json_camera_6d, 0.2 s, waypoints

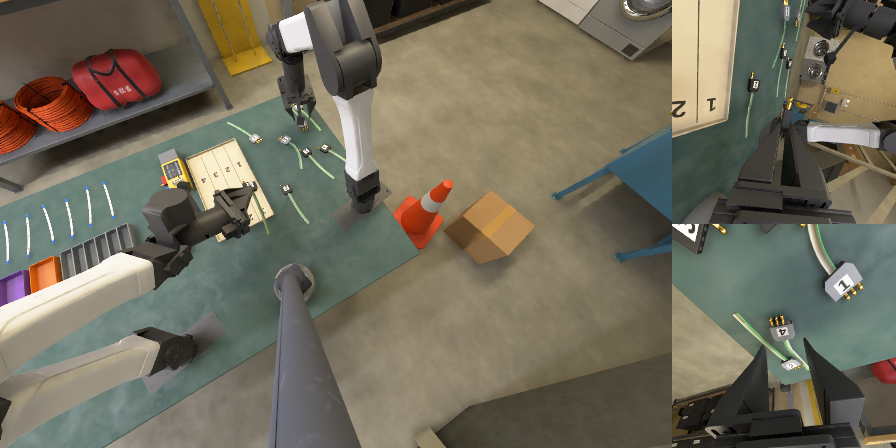R -116 -364 760, -8 14 99, -96 27 -11, 49. L -223 -87 571, 66 -44 60, 33 -55 -77, 8. Camera 619, 0 -36 -93
{"right": {"position": [-0.116, -0.364, 0.760], "rotation": [0.279, 0.954, -0.111, -0.957, 0.267, -0.112], "gripper": 0.049}, "left": {"position": [-0.223, -0.087, 0.571], "rotation": [-0.670, -0.710, 0.216, 0.333, -0.548, -0.768], "gripper": 0.008}}

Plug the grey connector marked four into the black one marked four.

{"right": {"position": [-0.115, -0.359, 0.773], "rotation": [0.283, 0.953, -0.110, -0.956, 0.272, -0.108], "gripper": 0.049}, "left": {"position": [-0.223, -0.087, 0.571], "rotation": [-0.670, -0.710, 0.216, 0.333, -0.547, -0.768], "gripper": 0.000}}
